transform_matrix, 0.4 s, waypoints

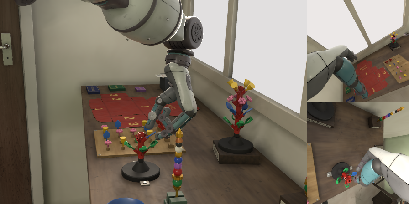R 713 -288 131, -63 14 -77, 47 -71 -52, 4, tips 22 40 153, 24 76 154, 9 53 91. L 611 251 537, 0 0 -100, -100 0 0, 119, tips 22 14 152, 30 -130 154, 6 -130 154. Camera 481 -1182 463, 23 93 -27, 97 -24 2
right matrix: 0.618 0.474 -0.627 0.713 0.689 -0.711 0.142 -0.288 -0.378 -0.520 -0.766 0.131; gripper: 0.004; thumb: 0.022 0.040 0.153; index: 0.024 0.076 0.154; middle: 0.009 0.053 0.091
left matrix: 0.001 -1.000 0.000 0.611 -1.000 -0.001 -0.002 0.251 0.002 0.000 -1.000 0.537; gripper: 0.119; thumb: 0.022 0.014 0.152; index: 0.030 -0.130 0.154; middle: 0.006 -0.130 0.154

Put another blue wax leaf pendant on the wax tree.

right matrix: 0.707 0.425 -0.566 0.721 0.594 -0.791 0.149 -0.294 -0.384 -0.441 -0.811 0.194; gripper: 0.005; index: 0.023 0.077 0.154; middle: 0.008 0.054 0.093
left matrix: 0.000 -1.000 0.000 0.611 -1.000 0.000 -0.002 0.251 0.002 0.000 -1.000 0.537
